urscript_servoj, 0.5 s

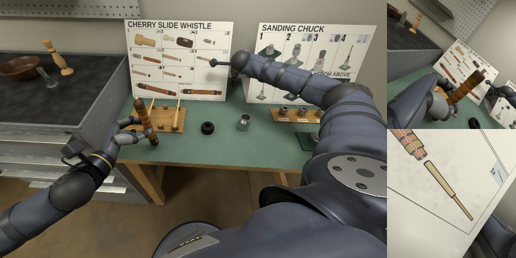R joints 62 65 -66 90 28 -72 70, 621 -512 896, 14 -25 -96, 75 -60 26, 28, tips 15 25 125, 23 69 125, 6 68 125, -10 40 66, -21 39 60. L joints 48 45 -73 135 -3 -43 143, 440 -39 977, 12 -96 -25, -99 -12 -1, 20, tips 15 -29 124, 23 -64 125, 7 -65 125, -10 -43 56, -22 -42 51. Torso joints 632. Base. Camera 118 -34 1336, 55 -28 -79, -45 -89 0
servoj([1.0893, 1.1307, -1.1490, 1.5751, 0.4856, -1.2549, 1.2148]) # right
rq_move(180) # right
set_thumb([0.015, 0.025, 0.125]) # right
set_index([0.023, 0.069, 0.125]) # right
set_middle([0.006, 0.068, 0.125]) # right
set_ring([-0.010, 0.040, 0.066]) # right
set_little([-0.021, 0.039, 0.060]) # right
servoj([0.8385, 0.7797, -1.2828, 2.3493, -0.0539, -0.7447, 2.5002]) # left
rq_move(201) # left
set_thumb([0.015, -0.029, 0.124]) # left
set_index([0.023, -0.064, 0.125]) # left
set_middle([0.007, -0.065, 0.125]) # left
set_ring([-0.010, -0.043, 0.056]) # left
set_little([-0.022, -0.042, 0.051]) # left
set_torso([0.632])
set_base([0.000, 0.000, 0.0000])

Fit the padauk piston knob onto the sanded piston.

servoj([1.0593, 1.1180, -1.1532, 1.5410, 0.4611, -1.2136, 1.2334]) # right
set_thumb([0.015, 0.025, 0.124]) # right
set_index([0.023, 0.068, 0.125]) # right
set_middle([0.006, 0.067, 0.125]) # right
servoj([0.8392, 0.7780, -1.2836, 2.3465, -0.0531, -0.7440, 2.4996]) # left
rq_move(241) # left
set_thumb([0.016, -0.038, 0.122]) # left
set_index([0.023, -0.061, 0.124]) # left
set_middle([0.006, -0.059, 0.123]) # left
set_little([-0.021, -0.041, 0.052]) # left
set_base([0.000, 0.000, 0.0002])
